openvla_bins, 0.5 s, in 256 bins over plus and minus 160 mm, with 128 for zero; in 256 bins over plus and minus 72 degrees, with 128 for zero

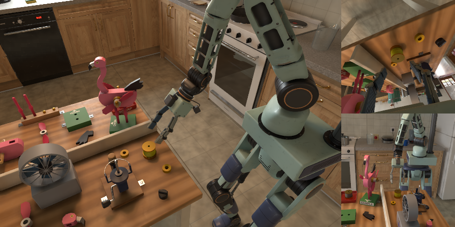R -58 73 908, -58 75 32, 38 60 -70, 77. Base. Camera 761, -1 -76 -65

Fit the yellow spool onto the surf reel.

126 131 129 128 128 128 143 128 128 128
